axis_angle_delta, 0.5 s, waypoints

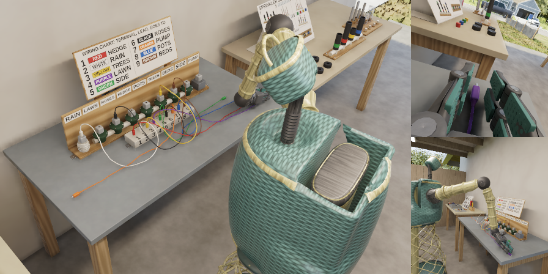R 516 -853 37, -13 -94 -31, -99 14 0, 28. Base. Camera -266 944 1355, 41 -64 -65, -82 -58 5

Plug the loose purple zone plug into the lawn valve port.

position: 0.0 0.0 -0.7; rotation: 0.57 -0.31 0.76 0.1
base: 0.0 0.0 0.0
